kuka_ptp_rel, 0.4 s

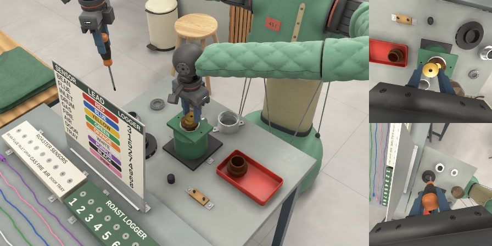R joints 118 49 -92 94 109 -107 -67, 767 -305 403, 1 1 -100, -91 -41 -1, 29. L joints 115 22 -107 104 -69 78 65, 695 -67 187, 0 0 -100, -22 -98 0, 37. Torso joints 513. Camera 1343 394 989, -55 -42 -72, -56 83 -5

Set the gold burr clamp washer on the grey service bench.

R: PTP_REL {A1 0.00, A2 0.13, A3 0.02, A4 0.04, A5 0.00, A6 0.01, A7 -0.07}
R: GRIP(23.4)
L: PTP_REL {A1 -2.81, A2 4.74, A3 -2.38, A4 -2.18, A5 -3.25, A6 -0.46, A7 -6.55}
L: GRIP(27.7)
